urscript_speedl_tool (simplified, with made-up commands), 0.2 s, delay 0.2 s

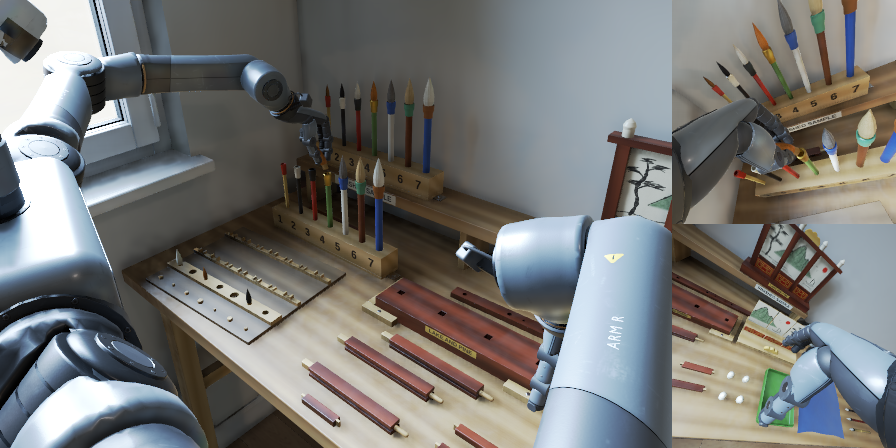R 239 449 439, 0 100 0, 87 0 50, 96, tips 17 -13 122, 29 106 123, 6 107 125, -18 107 121. L -55 478 1157, 17 98 -9, -51 1 -86, 6, tips 15 -35 123, 24 -58 126, 6 -56 124, -14 -43 56. Base. Camera 711, -2 49 87, 100 5 0

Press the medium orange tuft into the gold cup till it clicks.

right: speedl(in_tool([0.000, 0.000, 0.000, 0.00, 0.00, 0.00]), a=5)
right: rq_move(0)
right: set_thumb([0.000, 0.000, 0.000])
right: set_index([0.000, 0.000, 0.000])
right: set_middle([0.000, 0.000, 0.000])
right: set_ring([0.000, 0.000, 0.000])
left: speedl(in_tool([-0.004, -0.003, 0.020, 0.00, -0.03, -0.03]), a=5)
left: rq_move(255)
left: set_thumb([0.000, 0.000, 0.000])
left: set_index([0.000, 0.000, 0.000])
left: set_middle([0.000, 0.000, 0.000])
left: set_ring([0.000, 0.000, 0.000])
set_base([0.000, 0.000, 0.00])
